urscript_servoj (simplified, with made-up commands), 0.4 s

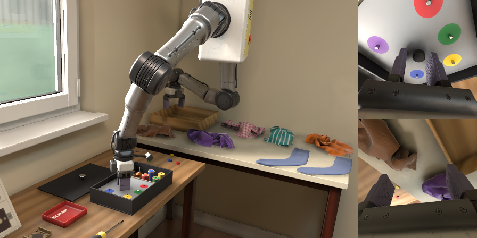R joints -12 -5 18 123 0 -110 20, 291 -312 198, 0 0 -100, -62 -78 -1, 94. L joints 34 63 -96 94 48 -39 -95, 281 418 56, 0 0 -100, -54 84 0, 36. Torso joints 621. Base. Camera -171 1535 638, 22 -94 -26, -97 -24 6
right: servoj([-0.2130, -0.0827, 0.3089, 2.1531, -0.0072, -1.9224, 0.3496])
right: rq_move(0)
left: servoj([0.5891, 1.1061, -1.6794, 1.6362, 0.8401, -0.6842, -1.6538])
left: rq_move(157)
set_torso([0.621])
set_base([0.000, 0.000, 0.0000])

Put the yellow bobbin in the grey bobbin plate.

left: servoj([0.6127, 1.1657, -1.6630, 1.7644, 0.8199, -0.7564, -1.6161])
left: rq_move(130)
set_base([0.000, 0.000, 0.0001])
